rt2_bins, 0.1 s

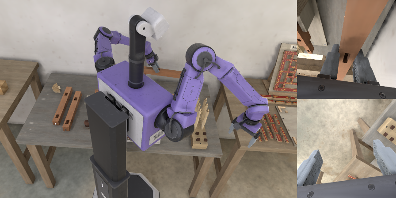R 354 -413 390, 0 0 -100, 0 100 0, 94. L 587 363 211, 31 -40 -86, 78 63 0, 28. Base. Camera -478 -581 1276, 52 49 -69, 73 -68 7

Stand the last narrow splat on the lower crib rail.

0 128 128 128 128 128 128 0 130 137 111 128 128 133 255 128 128 128
